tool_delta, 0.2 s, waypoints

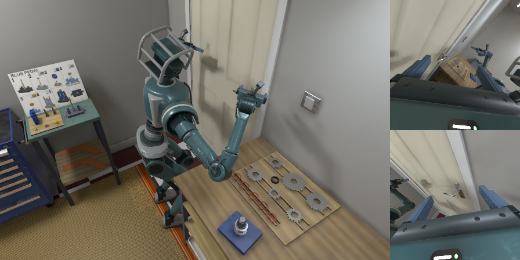R 276 655 1035, 32 24 92, 92 17 -37, 110. L 5 654 1525, 79 7 -61, -53 -42 -74, 110. Base. Camera 1063, -1 66 75, 100 1 0

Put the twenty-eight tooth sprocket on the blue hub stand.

R479546515492487512500 L500500500 B500500500
